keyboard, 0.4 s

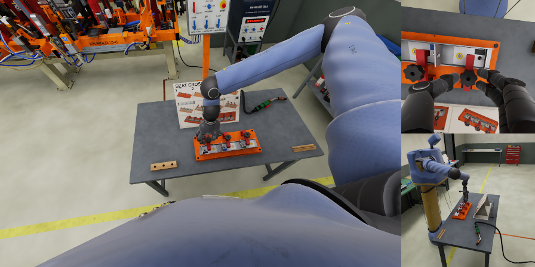R 44 739 417, 0 100 0, -98 0 -19, 36, tips 0 -30 177, 15 28 178, -15 28 177. Base. Head -8 58. Camera 842, 0 85 53, 100 0 0

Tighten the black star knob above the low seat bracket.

> a1 w1 q41 z2 middle 0 1 0
